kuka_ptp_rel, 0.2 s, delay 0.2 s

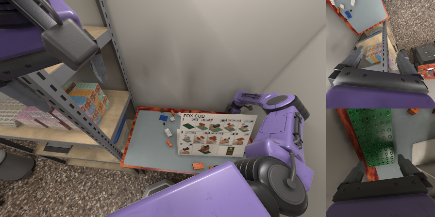R joints 99 66 23 52 -26 -59 -82, 413 -675 48, 0 1 -100, -90 44 0, 94. L joints 161 27 78 98 87 135 -135, 328 79 621, 26 14 -96, -45 89 1, 94. Torso joints 826. Base. Camera 121 -26 756, 59 -21 -78, -34 -94 0

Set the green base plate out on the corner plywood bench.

R: PTP_REL {A1 -4.50, A2 -1.67, A3 1.88, A4 -2.85, A5 2.75, A6 0.53, A7 -1.69}
